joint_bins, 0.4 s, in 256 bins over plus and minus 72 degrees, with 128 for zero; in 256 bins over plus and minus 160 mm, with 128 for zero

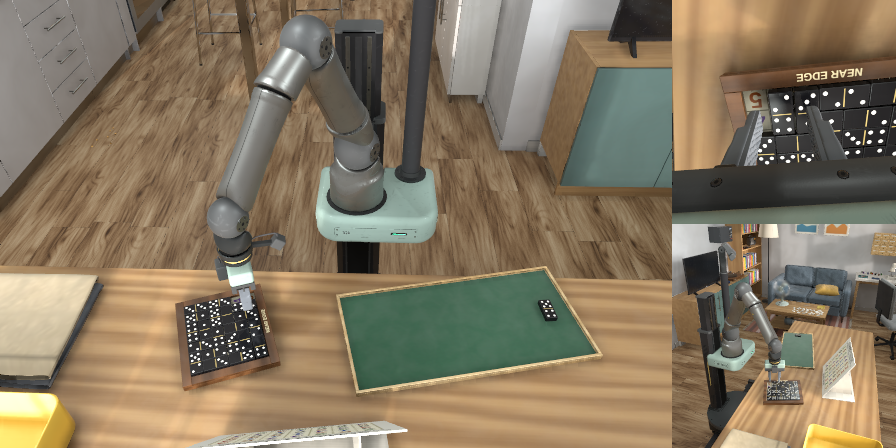R joints 30 23 0 113 0 44 -139, 442 -224 58, 0 0 -100, 94 34 0, 41. Torso joints 409. Base. Camera 1161 41 912, -75 -7 -66, -7 100 -3

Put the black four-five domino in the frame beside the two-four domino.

111 118 128 140 128 126 165 95 128 128 128 128
